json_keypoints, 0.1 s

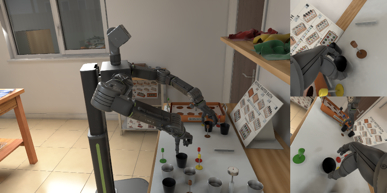R 323 -443 110, 0 0 -100, 72 69 -1, 66, tips 13 0 105, 20 78 105, 5 79 105, -8 34 55, -18 33 50. L 581 -156 61, 0 0 -100, -81 59 0, 48, tips 13 -10 105, 20 -71 106, 5 -71 105, -8 -33 54, -18 -33 48. Base. Camera 61 -1298 709, 11 93 -35, 99 -14 -6
{"right": {"points": [323.1, -443.0, 230.3, 291.5, -473.1, 110.6, 353.6, -413.7, 110.1], "thumb": [12.7, -0.2, 104.6], "index": [19.9, 78.2, 105.5], "middle": [5.4, 78.6, 105.4], "ring": [-8.1, 34.0, 55.3], "little": [-18.1, 32.8, 49.6]}, "left": {"points": [581.1, -156.6, 180.7, 553.4, -136.1, 60.7, 608.6, -176.5, 60.6], "thumb": [12.8, -10.0, 104.6], "index": [19.6, -71.0, 105.7], "middle": [4.7, -71.0, 105.3], "ring": [-8.4, -33.3, 53.5], "little": [-17.8, -33.1, 48.3]}, "base": [0.0, 0.0, 0.000]}

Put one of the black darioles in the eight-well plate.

{"right": {"points": [323.1, -443.0, 230.4, 291.5, -473.0, 110.6, 353.6, -413.7, 110.1], "thumb": [12.6, 0.8, 104.5], "index": [19.9, 77.9, 105.5], "middle": [5.4, 78.8, 105.3], "ring": [-8.1, 33.9, 54.9], "little": [-18.0, 32.8, 49.7]}, "left": {"points": [581.0, -157.2, 189.7, 559.5, -141.3, 69.7, 602.4, -172.7, 69.7], "thumb": [12.7, -21.6, 103.6], "index": [19.6, -64.0, 104.7], "middle": [4.9, -64.2, 104.5], "ring": [-8.4, -33.4, 51.3], "little": [-16.8, -33.1, 46.6]}, "base": [-0.1, -0.2, -0.001]}
